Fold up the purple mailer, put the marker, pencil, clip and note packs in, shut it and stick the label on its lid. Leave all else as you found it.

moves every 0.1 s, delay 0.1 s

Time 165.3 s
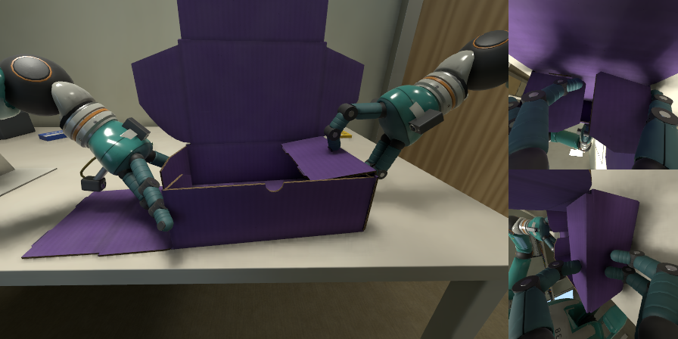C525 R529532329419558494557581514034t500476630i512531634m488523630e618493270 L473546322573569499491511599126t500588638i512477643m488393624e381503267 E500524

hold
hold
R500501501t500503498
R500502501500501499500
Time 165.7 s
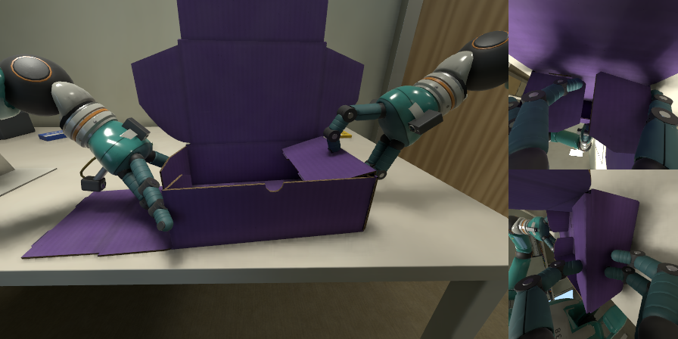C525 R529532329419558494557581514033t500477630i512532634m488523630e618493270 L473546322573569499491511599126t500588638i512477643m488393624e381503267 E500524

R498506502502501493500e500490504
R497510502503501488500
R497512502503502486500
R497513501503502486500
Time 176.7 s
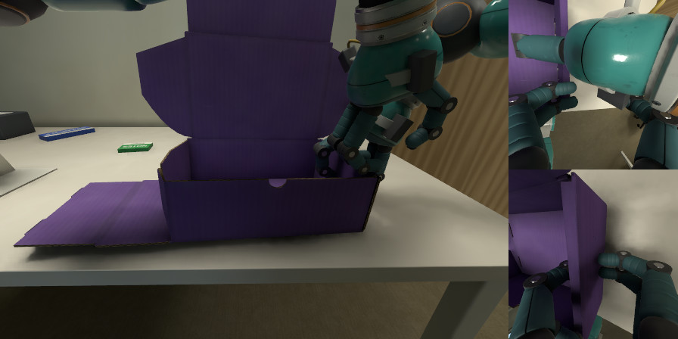C525 R530543330457590506589541517008t500489629i512513626m488514630e613482279 L542527316535591522592462512042t500531629i512471630m488471631e448481301 E500524

hold
hold
R502505502t500514491i500499500m500485493 L498512501m500484505
R502508502 L498515501m500485505
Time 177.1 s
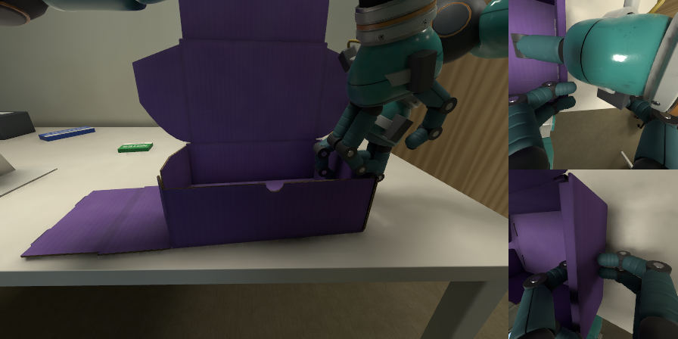C525 R530543330457590506589541518008t500488630i512513626m488514630e613482279 L542527316535591522592462512044t500531629i512471630m488469631e448481301 E500524

R502511502 L497517501
R502513502 L497519501m500486505
Rm500486496 Lm500485506
hold
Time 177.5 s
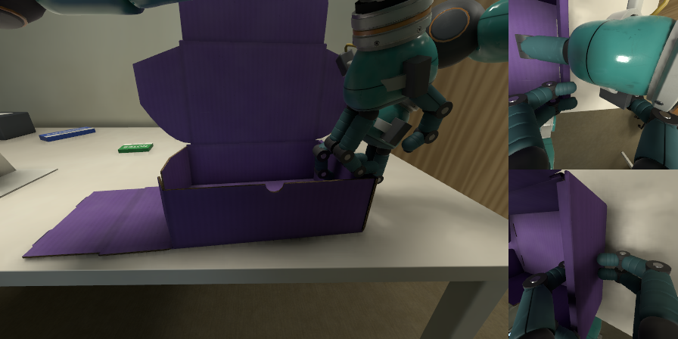C525 R530544330457590507589542518008t500488629i512513626m488513627e613483279 L541528316534591522592462512042t500531629i512471630m488472629e447481302 E500524

Lm500482508
hold
Lm500480508
Lm500479509
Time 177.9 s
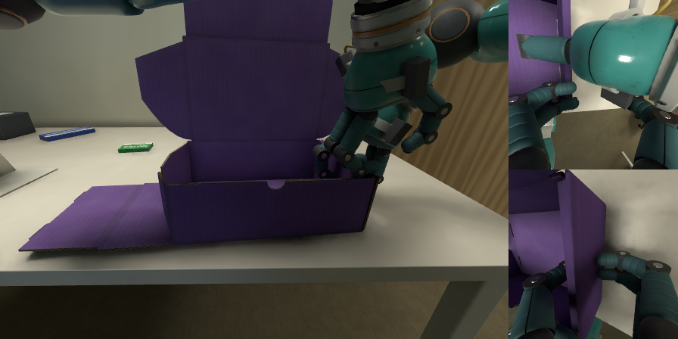C525 R530544330457590507589542518007t500488629i512513626m488513627e613483279 L541528316534591522592463512041t500531629i512471630m488474629e447482302 E500524

Rt500511493m500491498
R500505501t500504498m500496500
R499501501499500501500t500499500i500501500m500500501 L499514501
R498499501499500502500t500498500i500502500m500502500 L500509501m500478508
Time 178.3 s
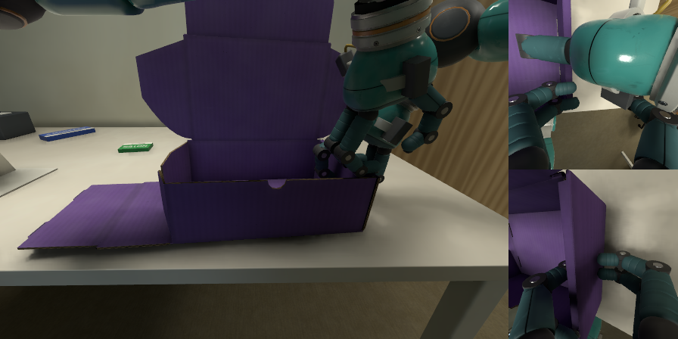C525 R530544330457590506589541518008t500487629i512513626m488513627e613483279 L541528316534591522592463512041t500530629i512471630m488474629e447481301 E500524

R499499502499500503500t500497500i500504500m500503500 L502502501m500478508
R500499502499500504500t500496500i500505500m500504500 L503493501m500479507
R501499501499500503500t500488500i500510503m500509502 L502487501m500483505
R502499501499500503500t500487499i500507503m500509502 L501489501m500489502
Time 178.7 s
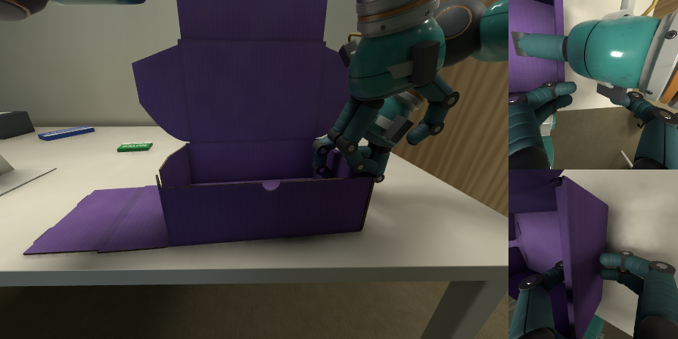C525 R529543330453588505587545517017t500482630i512517626m488516628e613483278 L542525316535591522592462512048t500530629i512471630m488460636e448480301 E500524

R501499500500500503500t500489499i500506503m500507502 Lm500504498
R501501500500500503500t500497500i500503502 Lm500515495
R501501500499499502500t500501500m500502501 Lm500516494
R501501500499499501500
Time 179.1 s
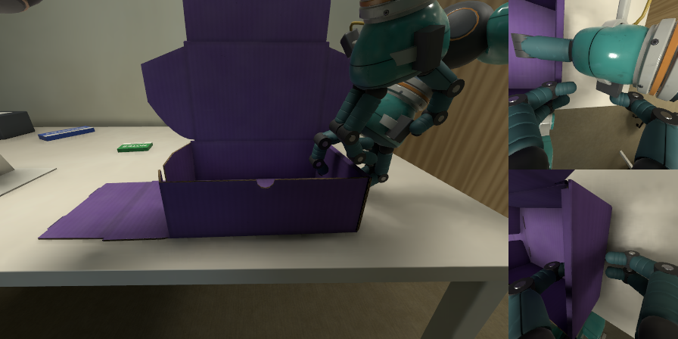C525 R530543330450586504585549517035t500472629i512524630m488524630e614483277 L542523316535591522591461512046t500530629i512471630m488463634e448479301 E500524

R500501500500500501500 Lm500505497
Ri500501500
hold
Lm500501500
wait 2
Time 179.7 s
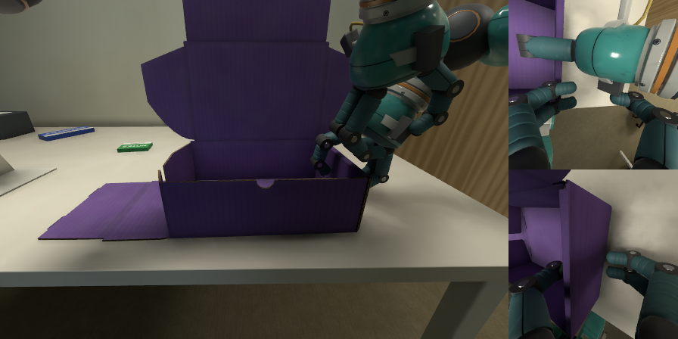C525 R530543330449586504585550517034t500473629i512525630m488525630e614484277 L542523316536591522591461512043t500531629i512471630m488471630e448479301 E500524

hold
R499500499 L500500499
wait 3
Rt500496500i500504500m500504500 L482484500495492499500
R500500500500501500500 L462469501490484498500
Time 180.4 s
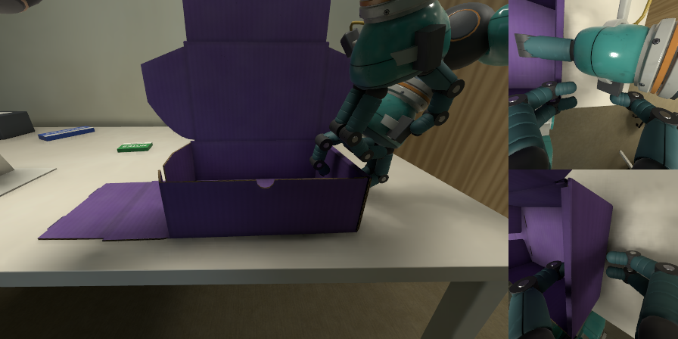C525 R530542330449586504585550517034t500473629i512525630m488525630e614484277 L542523316536591522591461512043t500531629i512471630m488471630e448479301 E500524

R498499501500504499500 L449472501489482498500
R497496501500507498500m500502500 L444482501489482499500
R499486501500506496500 L441490502488481499500
R501475501501503494500 L440494503488481499500
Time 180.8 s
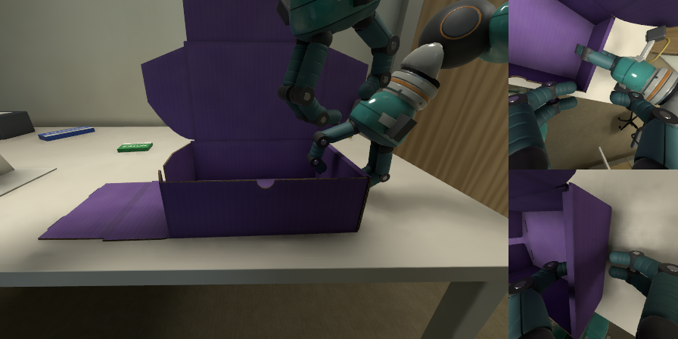C525 R529541330450586507586549512042t500470629i512529630m488528630e614483277 L522512316533593517584463540043t500531629i512471630m488471630e431475302 E500524

R501469500501502492500 L439498504488482499500
R500469499500503492500e494477509 L439501504488482499500
R493475497496513494500 L440506505488481499500
R485483495492523496500 L440509506489481499500
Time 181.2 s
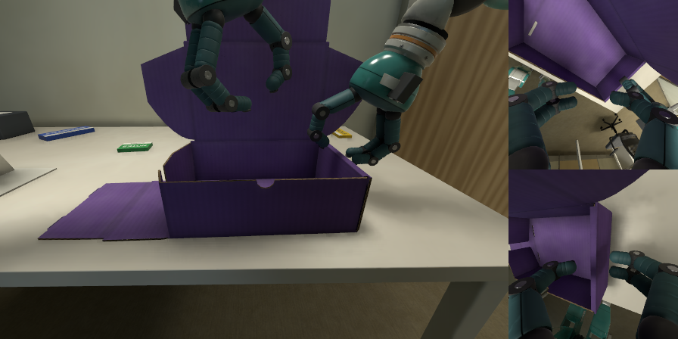C525 R530529330460591510592539509043t500469629i512529630m488529630e613475280 L496510317531594510567471568043t500531629i512471630m488471630e408477296 E500524

R480489494491528497500 L442514507489482499500e455501472
R478492495491529498500 L444520507489482499500
R477496496491529498500 L448529509488481499500
R477501497490529498500 L456538510488481499500
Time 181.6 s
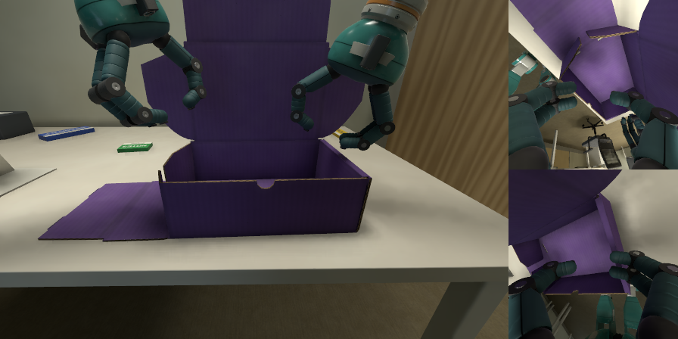C525 R522524328469594512589533469043t500469629i512529630m488529630e606471286 L470516320531595503544483588043t500531629i512471630m488471630e388478284 E500524

R478506499491529498500 L472548509489482499500
R479510499491529498500 L487551507490483499500
R482514499491530498500 L496533504494489499500
R485517500491530498500 L499512502
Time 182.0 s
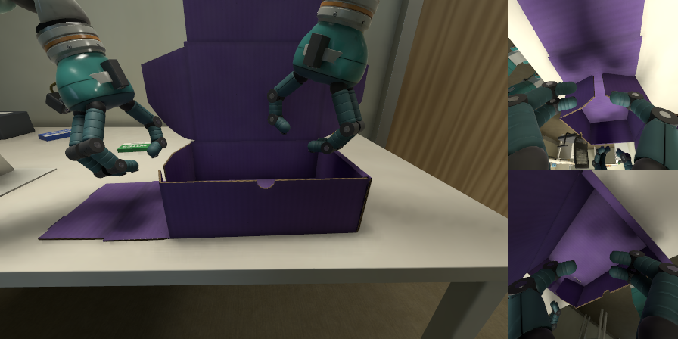C525 R514525327477597510571524434043t500469629i512529630m488529630e595472293 L457533323533594496521497598043t500531629i512471630m488471630e382486276 E500524

R488519501491529498500e479506509
R491521501491529498500
R494522501491529498500
R497524500491527498500
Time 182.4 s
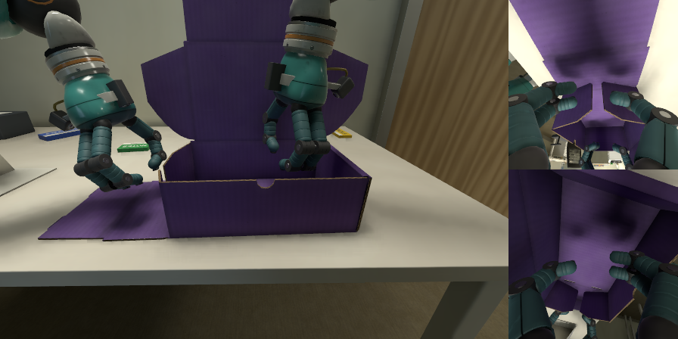C525 R507534327485599504530509405043t500469629i512529630m488529630e586475297 L456538324534594495514500599043t500531629i512471630m488471630e382487276 E500524

R499529500495516499500
R499532500
R500526500500501500500
R500516500500500500500
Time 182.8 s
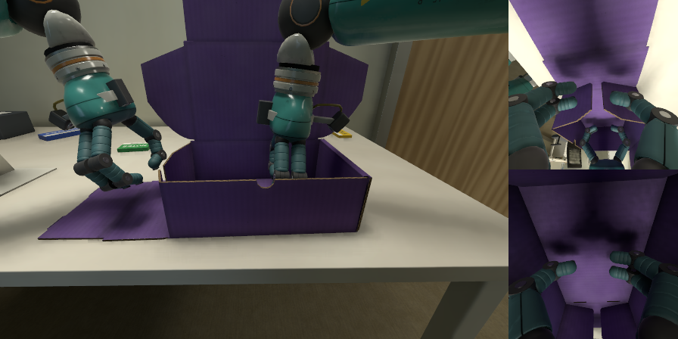C525 R506546327488599499505500400043t500469629i512529630m488529630e582482297 L456538324534594495515500599043t500531629i512471630m488471630e382487276 E500524

R500512500
R500512500
R501511500
R501510500t500501501i500500504
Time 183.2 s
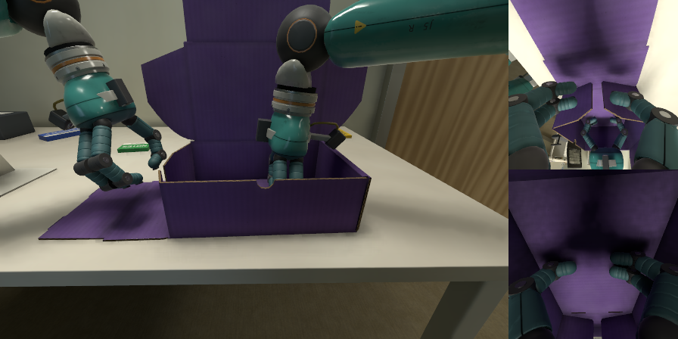C525 R506551327487599499505500400043t500469629i512529628m488529630e581485297 L456538324534594495515500599043t500531629i512471630m488471630e382487276 E500524

Rm500500501
Rt500501502i500500505
hold
Rt500501502i500501506m500500501
Rm500500501 L500499502
Rt500501502i500501506
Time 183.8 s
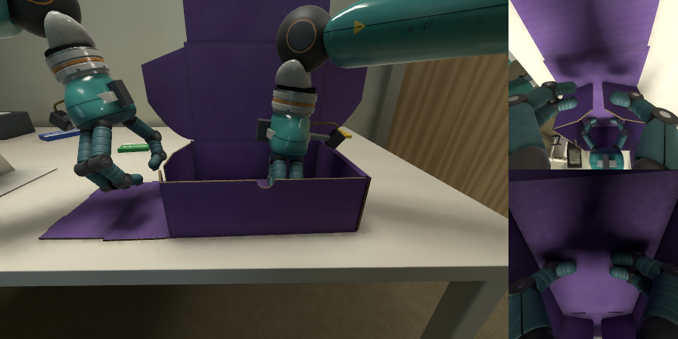C525 R506551327488599499505500400043t500470629i512529628m488529630e581484297 L456538324534594495515500599043t500531629i512471630m488471630e382487276 E500524

Ri500501507m500500501 L500499502
hold
Ri500501507
hold
L503503502
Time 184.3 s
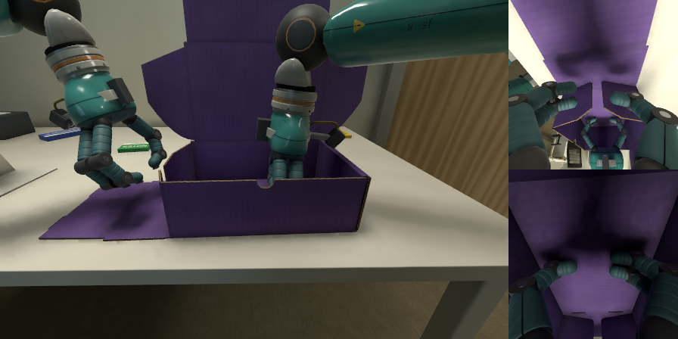C525 R506550327488599499505500400042t500470630i512529629m488529631e581484297 L456538324534594495515500599043t500531629i512471630m488471630e382487276 E500524

Ri500502507m500500499 L509508503
L516509504
L521505503
L522502502
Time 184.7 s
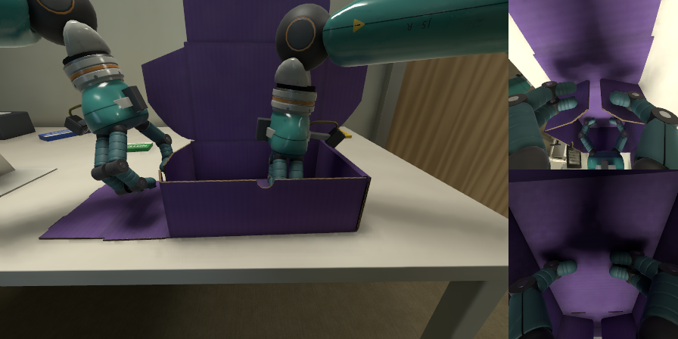C525 R506550327488599499505500400042t500470630i512529630m488529631e581484297 L461540325534594495515500599043t500531629i512471630m488471630e385489278 E500524

Ri500503507 L522502502
L523502502
L523503500
Rt500501500 L523503499
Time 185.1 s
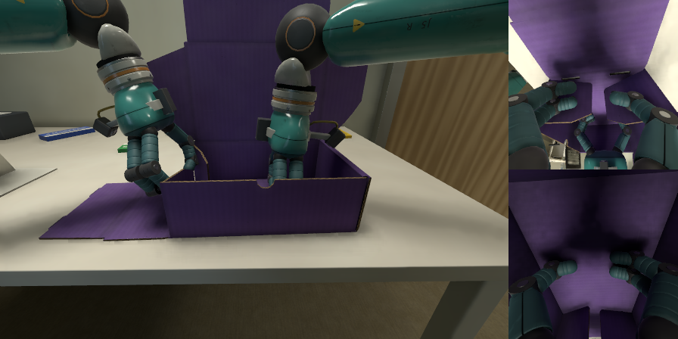C525 R506550327488599499505499400042t500470630i512529630m488529630e581484297 L470541325534594495515500599042t500530629i512471630m488471630e391491283 E500524

Rt500500499i500504507 L524502498
L524502498
Ri500504508 L524503498m500500501
Ri500505508 L518503499t500500501
